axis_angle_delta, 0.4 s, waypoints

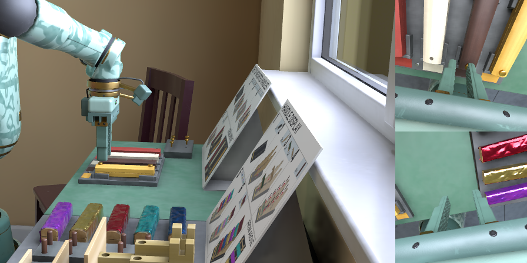R 337 -328 127, 0 0 -100, -23 -97 0, 39. L 360 -37 59, 1 -2 -100, -23 -97 2, 19. Camera 234 -1672 460, 21 95 -21, 98 -21 4

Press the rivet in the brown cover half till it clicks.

right position: 0.2 0.0 0.0; rotation: 0.36 0.93 -0.10 0.1
left position: 0.0 0.1 0.6; rotation: 0.98 0.13 0.14 1.2; gripper: 1.9
